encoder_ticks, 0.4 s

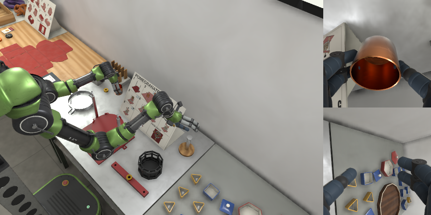R joints 24 25 102 0 -103 51, 626 -540 310, 41 -73 -55, -6 -62 78, 60, tips 0 -39 146, 12 38 147, -12 38 147. L joints -18 27 72 -31 -74 -103, 688 63 125, 17 -20 -97, 62 78 -5, 50, tips 0 33 145, 12 -35 147, -12 -32 146. Torso joints 701. Base. Camera -66 -857 1291, 53 39 -75, 65 -76 6
2321,2327,3204,2047,874,2628,60,0,-39,146,12,38,147,-12,38,147,1845,2357,2871,1694,1203,874,50,0,33,145,12,-35,147,-12,-32,146,701,0,0,2048

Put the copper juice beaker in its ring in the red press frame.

2321,2328,3203,2047,875,2628,60,0,-40,145,12,38,146,-12,38,146,1769,2242,3187,1736,1026,751,35,0,10,138,12,-14,142,-12,-14,142,701,0,0,2048
